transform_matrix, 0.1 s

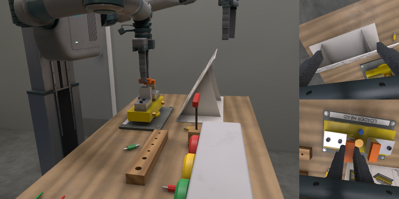R 420 -4 184, 0 0 -100, -20 98 0, 19. L 706 219 339, 0 0 -100, 0 -100 0, 128. Base. Camera 915 -899 387, -45 85 -27, 89 46 -4
right matrix: -0.980 -0.199 -0.001 0.420 -0.199 0.980 0.000 -0.004 0.001 0.000 -1.000 0.184; gripper: 0.019
left matrix: 1.000 0.001 -0.002 0.706 0.001 -1.000 0.000 0.219 -0.002 0.000 -1.000 0.339; gripper: 0.128
base: 0.000 0.000 0.000

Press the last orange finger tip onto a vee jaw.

right matrix: -0.981 -0.194 0.004 0.421 -0.194 0.981 0.002 -0.004 -0.004 0.001 -1.000 0.183; gripper: 0.010
left matrix: 1.000 0.001 -0.002 0.706 0.001 -1.000 0.001 0.219 -0.002 -0.001 -1.000 0.339
